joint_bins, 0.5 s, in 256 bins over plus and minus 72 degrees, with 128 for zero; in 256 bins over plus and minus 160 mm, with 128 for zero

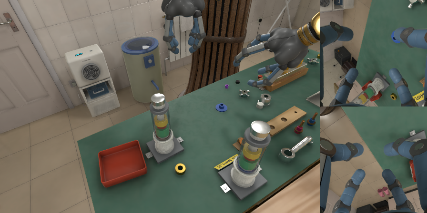R joints 22 88 -81 91 89 -98 93, 702 1 300, 0 1 -100, 91 -41 -1, 56, tips 0 -38 179, 38 0 179, 0 37 179, -37 0 178. L joints 60 66 -79 94 107 -91 -29, 641 230 209, -22 -64 -74, -50 72 -48, 100, tips 0 60 179, 60 0 179, 0 -59 179, -59 0 179. Torso joints 395. Base. Camera 1318 199 601, -66 -34 -67, -38 92 -10

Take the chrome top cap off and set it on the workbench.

128 128 128 128 128 128 128 73 128 128 128 128 128 128 128 128 128 128 128 128 128 128 128 128 128 128 128 131 128 128 128 128 128 128 128 128 128 128 128 128 128 162 45 141
